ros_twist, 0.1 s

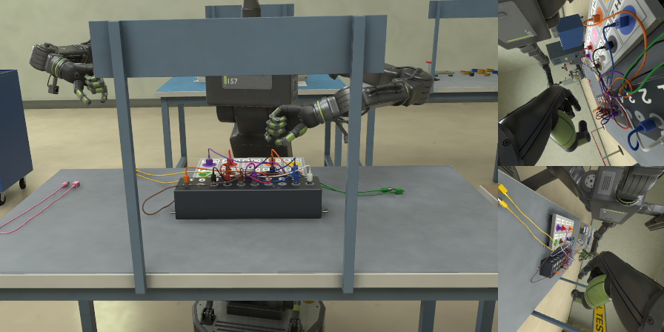R 396 -367 271, 65 57 -51, -65 76 1, 13, tips 15 27 124, 15 66 125, 6 43 74, -10 40 66, -22 39 59. L 446 144 182, 64 -62 -44, 70 72 0, 10, tips 17 -29 106, 17 -66 108, 6 -44 74, -10 -40 66, -22 -39 60. Base. Camera 1688 394 530, -92 -23 -31, -23 97 -2

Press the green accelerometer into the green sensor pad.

right_twist: {linear: {x: 0.000, y: 0.000, z: 0.000}, angular: {x: 0.00, y: 0.00, z: 0.00}}
right_gripper: {position: 0.013}
right_thumb: {thumb_x: 0.000, thumb_y: 0.000, thumb_z: 0.000}
right_index: {index_x: 0.000, index_y: 0.000, index_z: 0.000}
right_middle: {middle_x: 0.000, middle_y: 0.000, middle_z: 0.000}
right_ring: {ring_x: 0.000, ring_y: 0.000, ring_z: 0.000}
right_little: {little_x: 0.000, little_y: 0.000, little_z: 0.000}
left_twist: {linear: {x: 0.000, y: 0.000, z: 0.000}, angular: {x: 0.00, y: 0.00, z: 0.00}}
left_gripper: {position: 0.024}
left_thumb: {thumb_x: 0.001, thumb_y: 0.106, thumb_z: 0.081}
left_index: {index_x: -0.015, index_y: -0.116, index_z: 0.077}
left_middle: {middle_x: 0.000, middle_y: 0.000, middle_z: 0.000}
left_ring: {ring_x: 0.000, ring_y: 0.000, ring_z: 0.000}
left_little: {little_x: 0.000, little_y: 0.000, little_z: 0.000}
cmd_vel: {linear: {x: 0.000, y: 0.000}, angular: {z: 0.00}}
